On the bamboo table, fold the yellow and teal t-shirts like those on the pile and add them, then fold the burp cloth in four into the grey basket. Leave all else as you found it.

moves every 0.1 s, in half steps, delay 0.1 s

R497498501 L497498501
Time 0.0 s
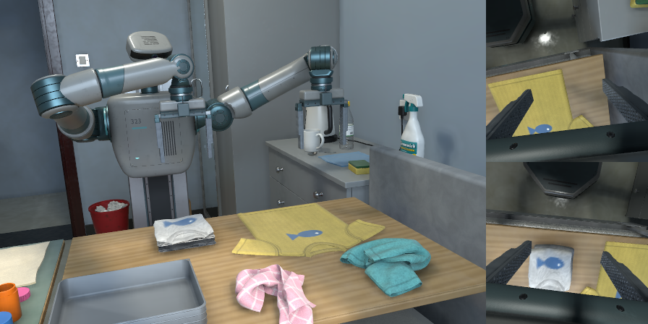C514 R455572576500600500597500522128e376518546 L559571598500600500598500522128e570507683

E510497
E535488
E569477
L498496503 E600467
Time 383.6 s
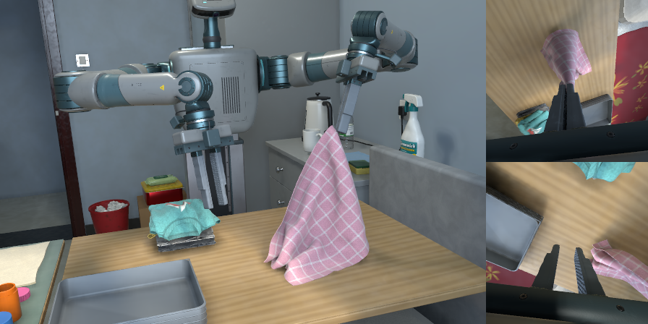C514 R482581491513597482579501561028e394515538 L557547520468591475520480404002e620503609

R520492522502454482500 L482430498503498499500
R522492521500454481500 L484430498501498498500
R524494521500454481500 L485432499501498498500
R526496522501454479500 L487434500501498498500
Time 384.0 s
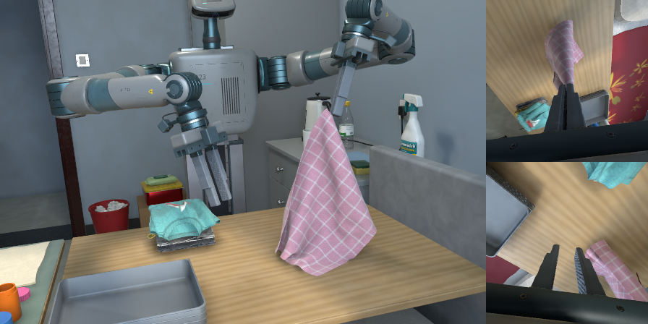C514 R485579495528595489558492581029e389518539 L554535519470592476522482404002e617496606

R526496522499454478500 L489436500503498499500
R528498523494456475503 L492436499503496499500
R528500523491460471500e478534509 L493438502
R528502523489462471500e477540511 L493436502500496500500
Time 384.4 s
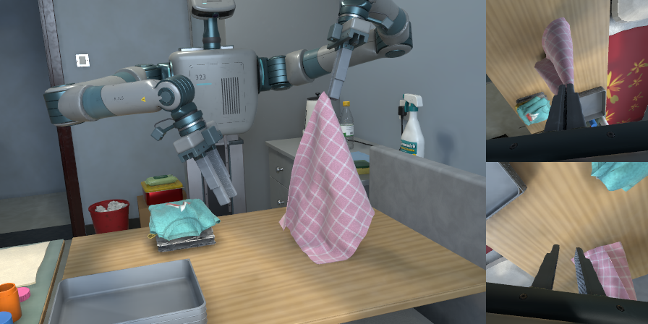C514 R490579498541591497535487593032e387523540 L552525519471593476523482404002e614491604

R529502525488462468500 L495438502500496500500
R532504524488462468500 L495438502
R534506525488462468500 L495442502502496501500
R534508525488462468500 L495444502e481470493
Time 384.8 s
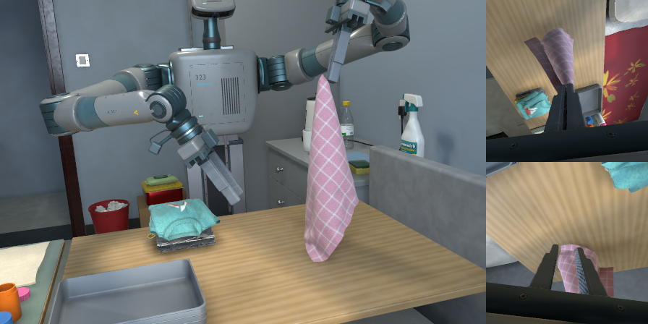C514 R494580501555583502512489599032e383530542 L551516519471593476525483405002e611486603

R534510525488462468500 L497444503502496501500e480466495
R536510525488464468500 L497446503
R532510522490468473500 L496452505
R526508518493474478500 L499464504500498500500
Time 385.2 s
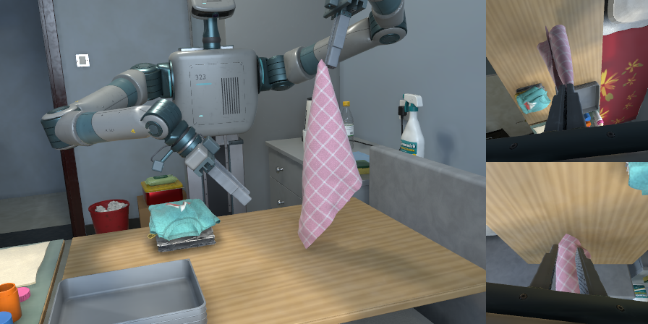C514 R499581504566575509493494600032e383539543 L551508519471593476526484405002e608480603

R517504512495484485500
L499488502
L499494504
hold
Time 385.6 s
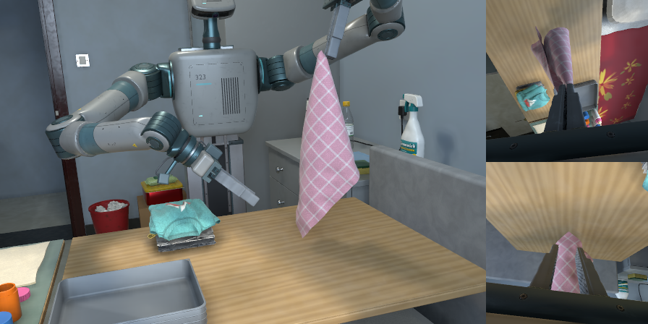C514 R503583507573567516478500598032e384544544 L551503519471593476527484405002e607478602

hold
hold
hold
hold
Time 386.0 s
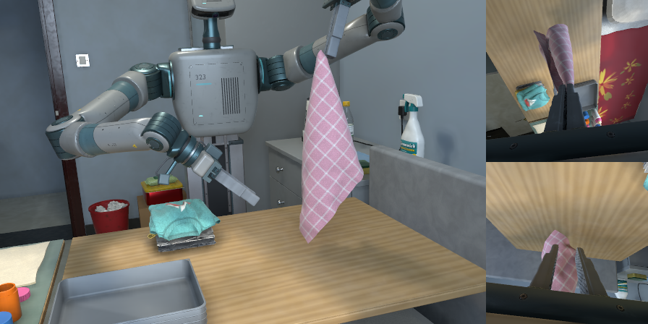C514 R503583507573567516478500598032e384545545 L551502519471593476527484405002e607478602

L501498503
R499500502
hold
hold
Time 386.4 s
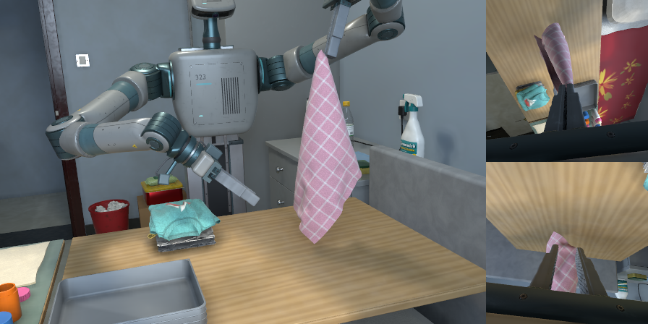C514 R503583507573567516478500598032e384545545 L551502519471593476527484405002e607478602

R501498503
hold
hold
hold
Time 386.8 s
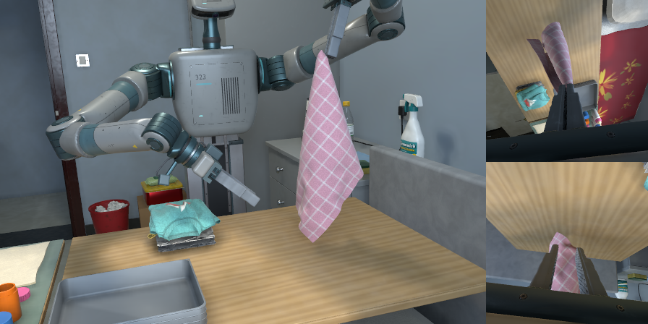C514 R504583507573567516478500598032e384545545 L551503519471593476527484405002e607478602

hold
hold
hold
hold
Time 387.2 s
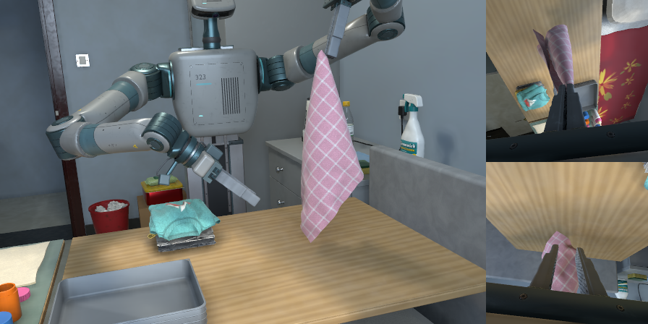C514 R504583507573567516478500598032e384545544 L551503519471593476527484405002e607478602

hold
hold
hold
hold
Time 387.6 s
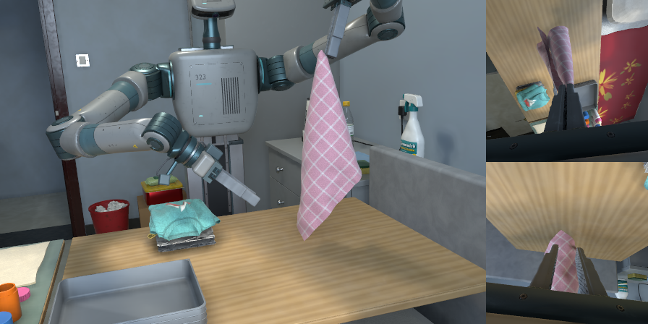C514 R504583507573567516478500598032e384545544 L551503519471593476527484405002e607478602

hold
hold
hold
hold
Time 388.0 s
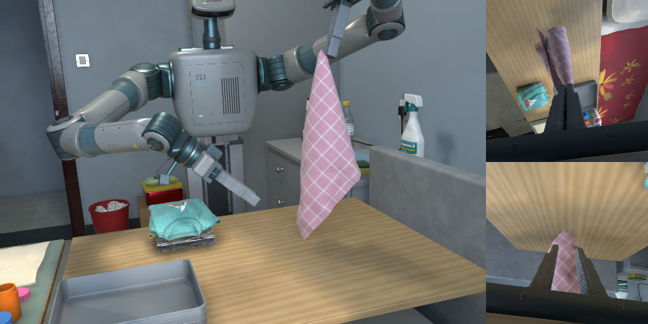C514 R504583507573567516478500598032e384545544 L551503519471593476527484405002e607478602

hold
hold
hold
hold
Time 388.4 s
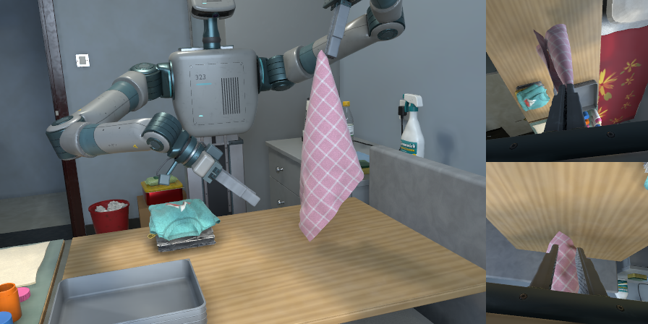C514 R504583507573567516478500598032e384545544 L551503519471593476527484405002e607478602

hold
hold
hold
hold
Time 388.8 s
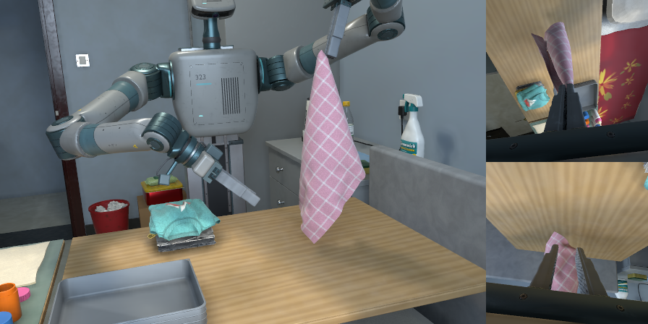C514 R504583507573567516478500598032e384545544 L551503519471593476527484405002e607478602

hold
hold
hold
hold
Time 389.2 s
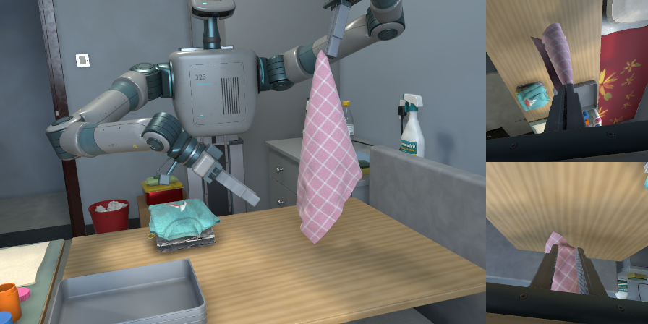C514 R504583507573567516478500598032e384545544 L551503519471593476527484405002e607478602

hold
hold
hold
hold
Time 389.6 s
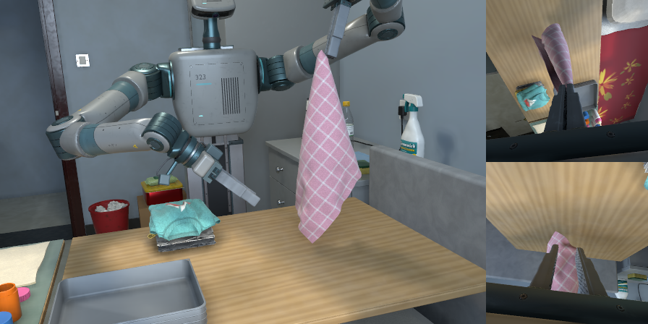C514 R504583507573567516478500598032e384545544 L551503519471593476527484405002e607478602

hold
hold
hold
hold
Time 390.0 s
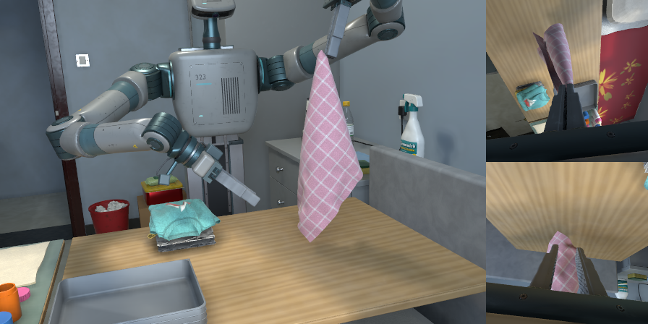C514 R504583507573567516478500598032e384545544 L551503519471593476527484405002e607478602

hold
hold
hold
hold
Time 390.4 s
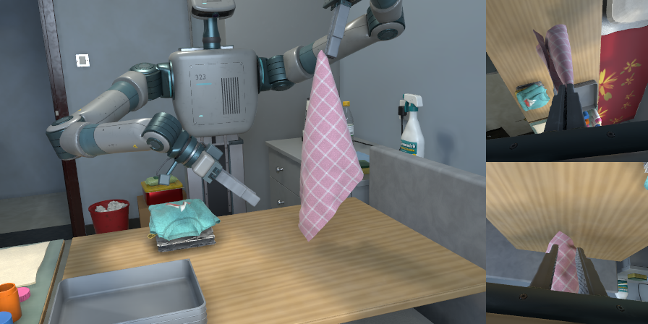C514 R504583507573567516478500598032e384545544 L551503519471593476527484405002e607478602

hold
hold
hold
hold
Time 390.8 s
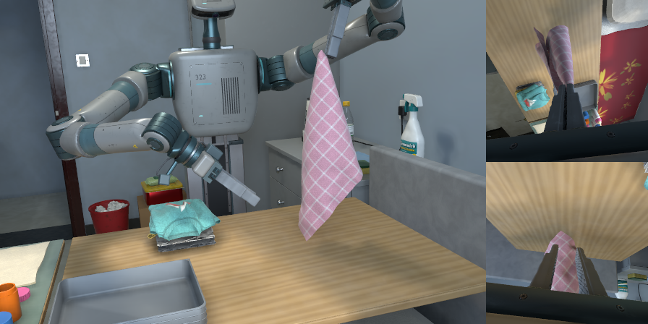C514 R504583507573567516478500598032e384545544 L551503519471593476527484405002e607478602

hold
hold
hold
hold
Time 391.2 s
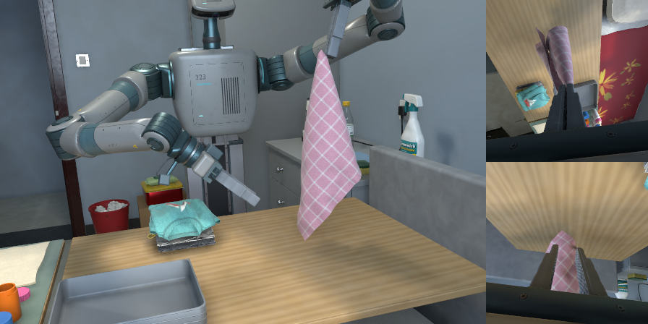C514 R504583507573567516478500598032e384545544 L551503519471593476527484405002e607478602

hold
hold
hold
hold
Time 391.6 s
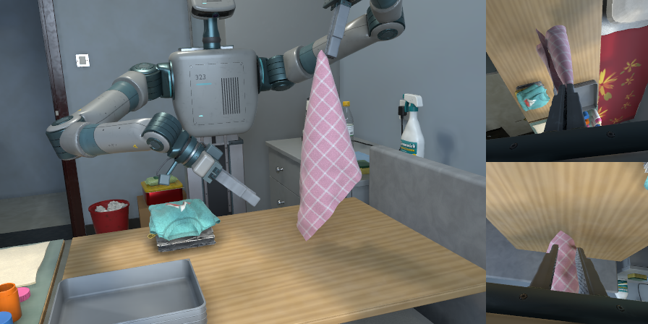C514 R504583507573567516478500598032e384545544 L551503519471593476527484405002e607478602

hold
hold
hold
hold
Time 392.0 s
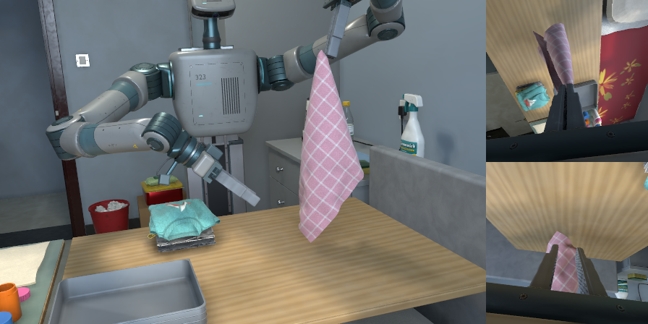C514 R504583507573567516478500598032e384545544 L551503519471593476527484405002e607478602

hold
hold
hold
hold
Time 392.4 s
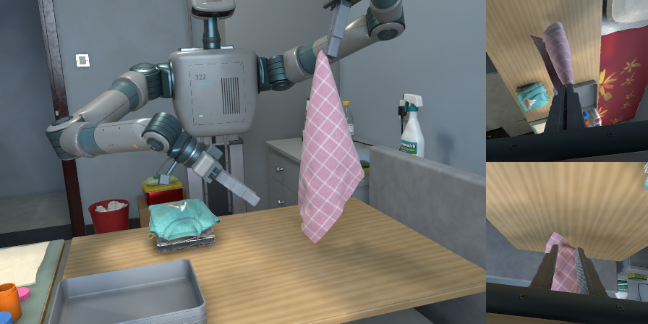C514 R504583507573567516478500598032e384545544 L551503519471593476527484405002e607478602

hold
hold
hold
hold
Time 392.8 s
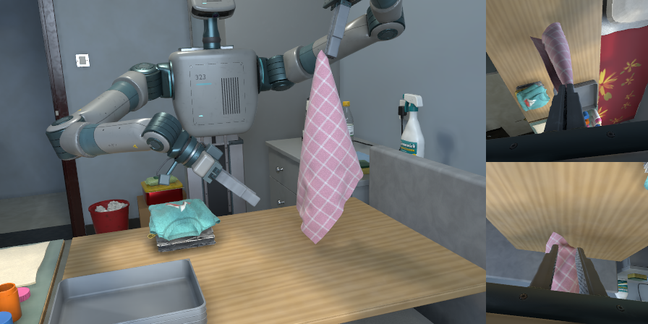C514 R504583507573567516478500598032e384545544 L551503519471593476527484405002e607478602

hold
hold
hold
hold
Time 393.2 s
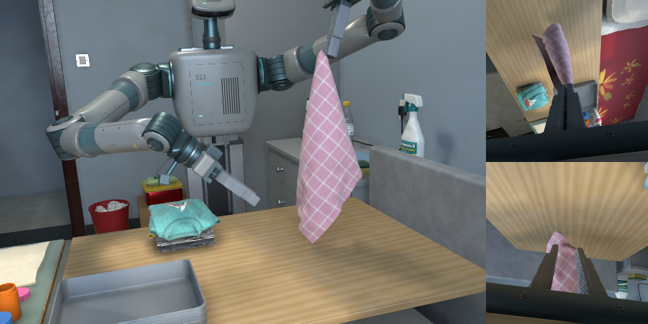C514 R504583507573567516478500598032e384545544 L551503519471593476527484405002e607478602

hold
hold
hold
hold
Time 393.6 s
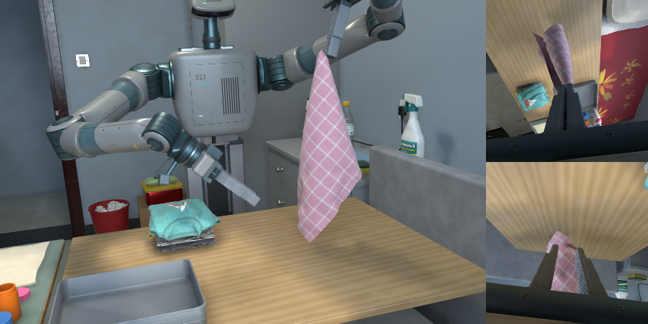C514 R504583507573567516478500598032e384545544 L551503519471593476527484405002e607478602

hold
R496500501503502499500 L501500504503492499500
R491504501504502495500 L501500504503486497500
R487510502506506489500 L502500505506476496500
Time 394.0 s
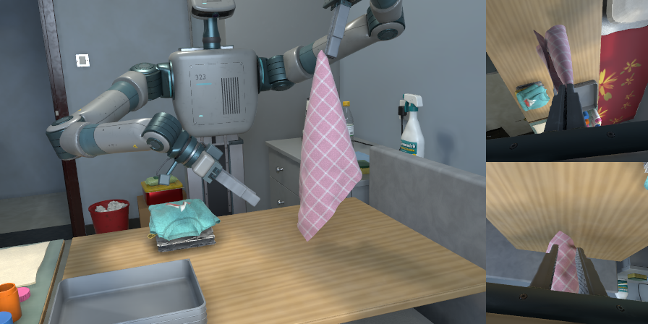C514 R504583507573567516478500598032e384545545 L551503519471593476527484405002e607478602

R482514502507506486500 L502498505509468493500
R482516502510508484500 L502498507512462491500
R482518502510508482500 L502498507512458491500
R482520502510510482500 L502498507512458491500
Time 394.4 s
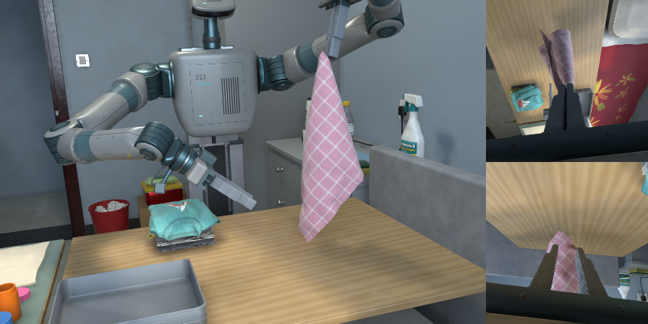C514 R501585507577561516481497598032e381549547 L552503519478595476542487410002e605476602

R484520503510510482500 L504500506512458491500
R485522505510510482500 L504498506512458491500e470472487
R485520505510510482500 L504498506512458489500
R486522504510510482500 L504498508512458489500
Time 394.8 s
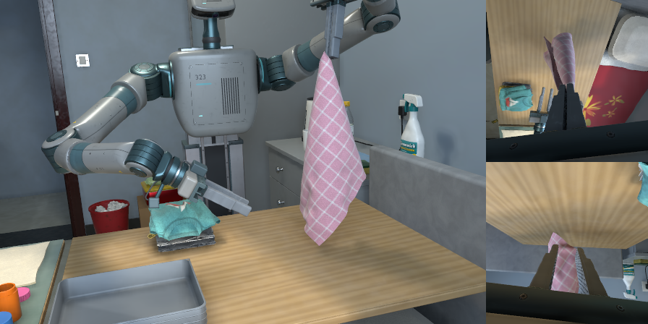C514 R499588507583554516485494599032e377556551 L552503520487597478559490420002e602472601

R488520504510510482500 L504498508512460489500
R490520505510508482500e489538526 L502498505512460491500
R491520507510508482500 L503500503512458491500
R491520507510510482500 L502498505512458491500
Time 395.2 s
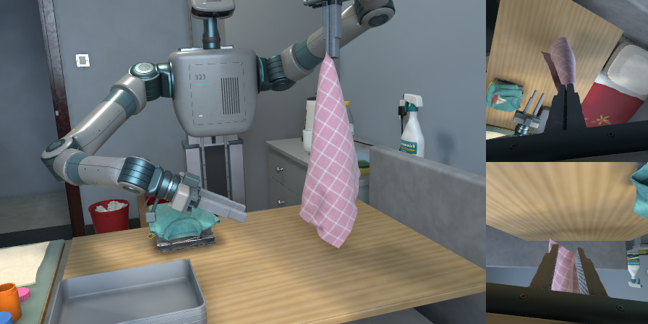C514 R497592508588545514490489599032e374562556 L553503521496598483575491434002e597468599

R493520508510510482500 L502498505512458489500e457470485
R493520508510510482500 L501498504510458489500e453462488
R495518509510510482500 L501498504510458489500
R497520509511508481500 L501498504510458491500e449466488
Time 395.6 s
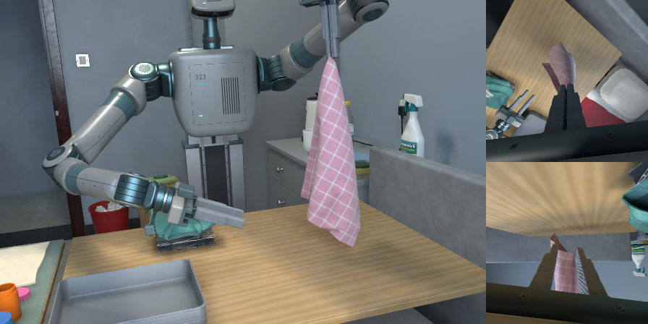C514 R496596508593534511494483598032e372568560 L553503521505599491589491455002e591463597

R497520508511508481500 L501498503510458491500e447466488
R499522508510508482500 L501498503508460488500
R499520510509510482500 L501496503508458488500
R500520513509510482500 L501498504508458488500e445482481
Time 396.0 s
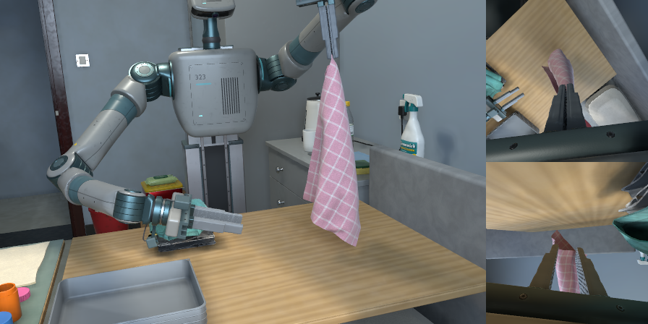C514 R495599509597524509496478597032e372576566 L553503521512599498596488476002e584458595

R500522513509510482500 L501498503508458488500e441480481
R502522511509510482500 L501498503507458487500
R502524513509510482500 L499496502507458487500
R505528517511510481500 L499496502507458487500
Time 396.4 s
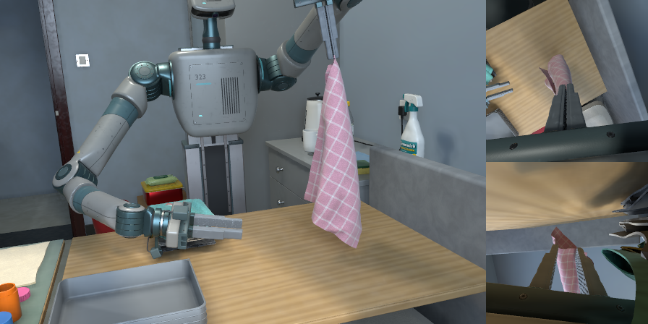C514 R495602511599514505499473596032e372583571 L553503521518598507598482498002e576454593

R504536518513512475500 L502500501508460488500
R505538521514516467500 L499500502508460488500e446512468
R506542525515520457500 L497498501508458488500
R508544531518522449500 L496496501508458488500e440512470
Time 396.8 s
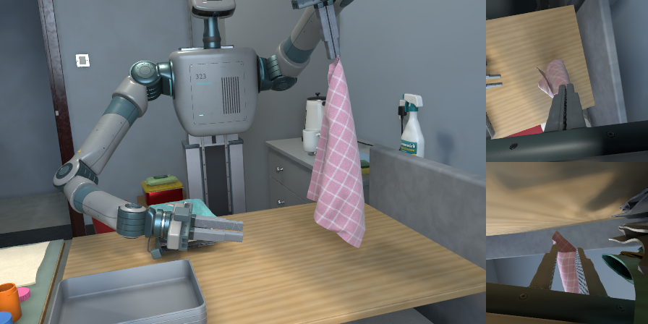C514 R495605511598518505500472596032e372582570 L554503521522596515595476519002e569455589

R510548538523524440500 L494498500508458488500e431504473
R515566552532518439500 L494500498508458488500e421496476
R496500499501500498500 L492500497498506499500e504502499 B500500500
R501486496 Le528504506
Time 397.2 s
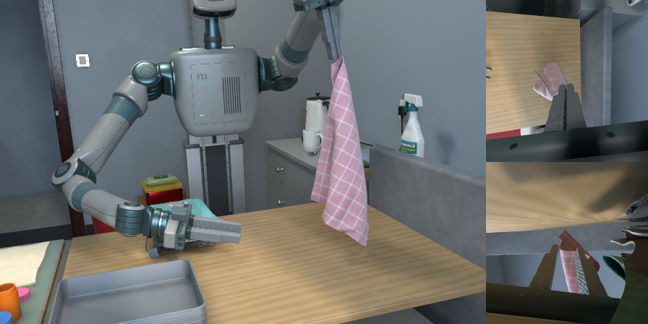C514 R494604509598519499505476597032e370582572 L555503522522594524588470537002e559455585

L499494502494524506500
hold
hold
hold
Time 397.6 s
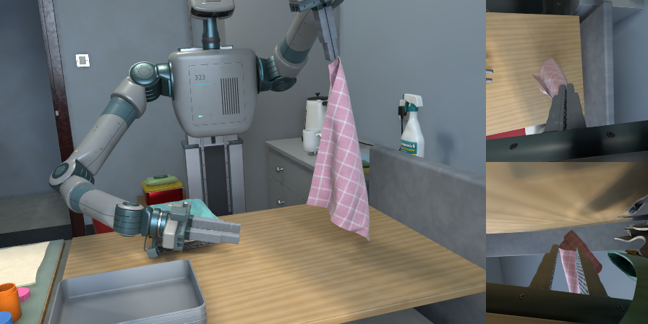C514 R494604508598519500504476597032e370582571 L553503521523595522590471532002e563455587

hold
hold
hold
hold
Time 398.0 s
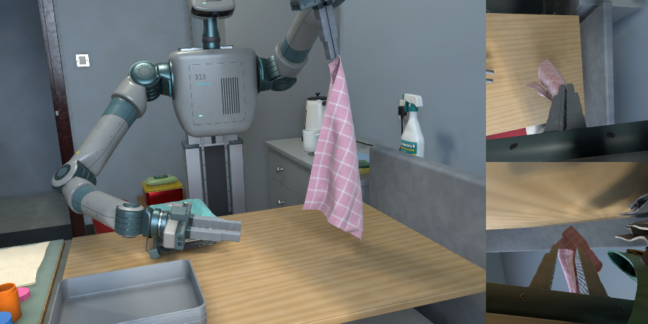C514 R494603508599516499505476597032e371583572 L553503521523595521590471532002e563455587

hold
hold
hold
hold
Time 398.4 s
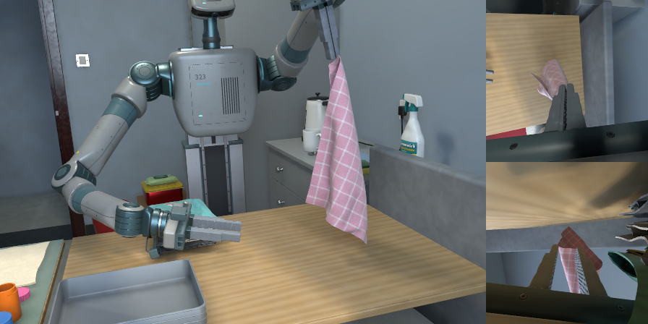C514 R494603508599516499505476597032e371583572 L553503521523595521590471532002e564455587

hold
hold
hold
hold
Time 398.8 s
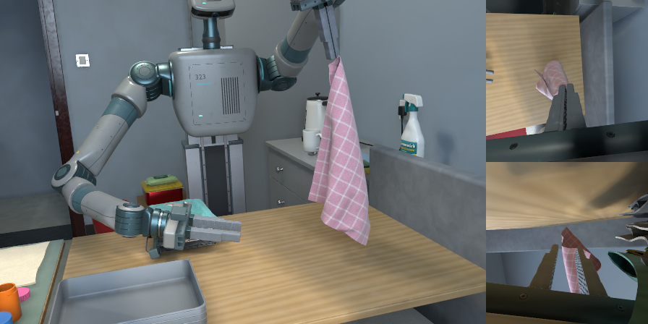C514 R494603508599516499505476597032e371583572 L553503521523595521590471532002e564455587

hold
hold
hold
hold
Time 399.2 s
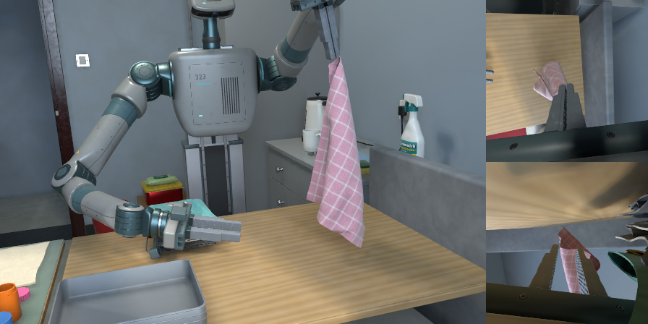C514 R494603508599516499505476597032e371583572 L553503521523595521590471532002e564455587

hold
hold
hold
hold
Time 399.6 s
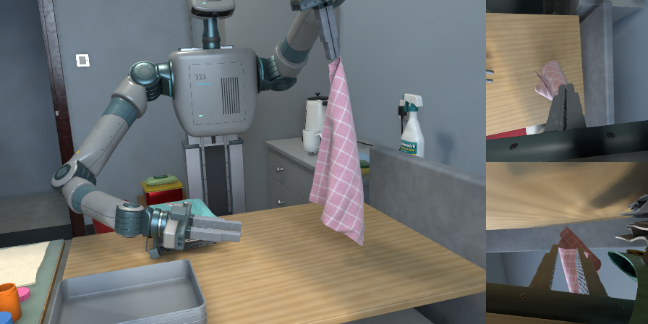C514 R494603508599516499505476597032e371583572 L553503521523595521590471532002e564455587

hold
hold
hold
hold
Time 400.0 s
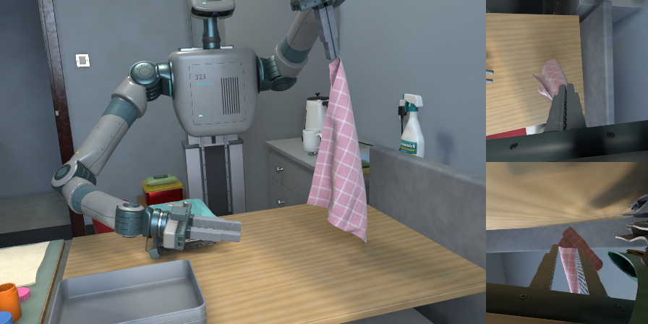C514 R494603508599516499505476597032e371583572 L553503521523595521590471532002e564455587

hold
hold
hold
hold
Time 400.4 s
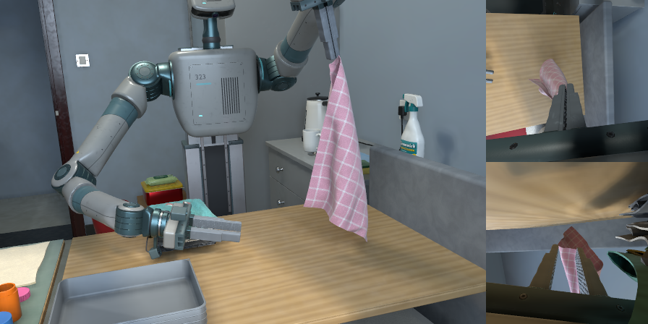C514 R494603508599516499505476597032e371583572 L553503521523595521590471532002e564455587

hold
hold
hold
hold
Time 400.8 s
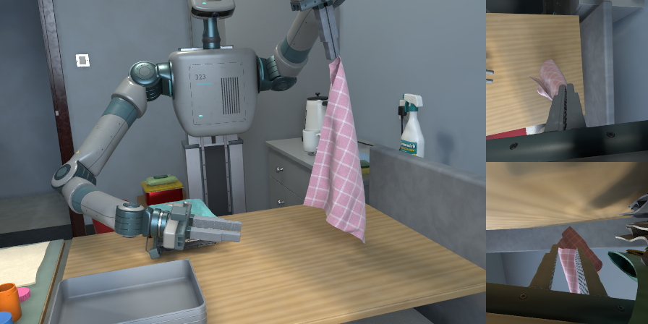C514 R494603508599516499505476597032e371583572 L553503521523595521590471532002e564455587

hold
hold
hold
hold
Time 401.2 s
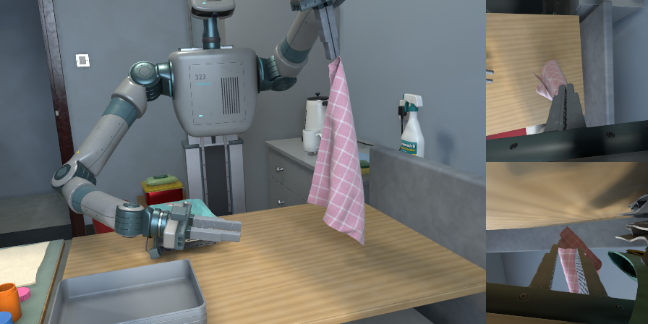C514 R494603508599516499505476597032e371583572 L553503521523595521590471532002e564455587

hold
hold
hold
hold
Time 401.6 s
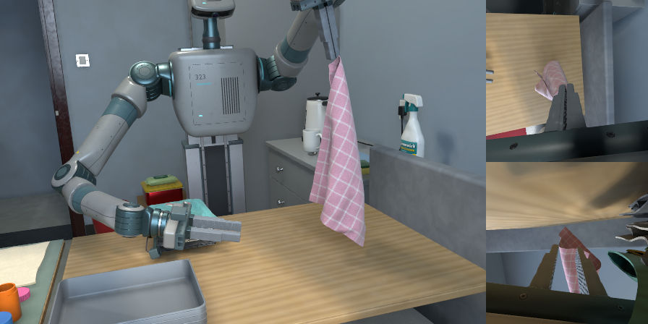C514 R494603508599516499505476597032e371583572 L553503521523595521590471532002e564455587

hold
hold
hold
hold
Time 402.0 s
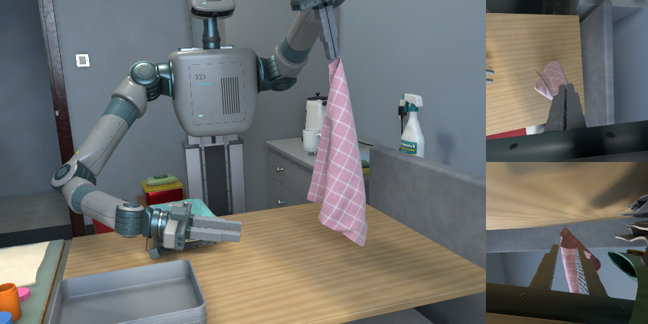C514 R494603508599516499505476597032e371583572 L553503521523595521590471532002e564455587

hold
hold
hold
hold
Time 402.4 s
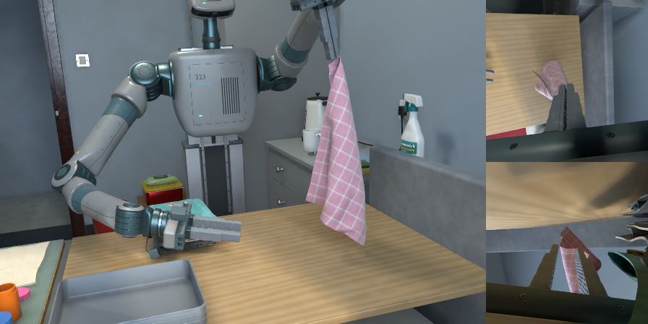C514 R494603508599516499505476597032e371583572 L553503521523595521590471532002e564455587

hold
hold
hold
hold
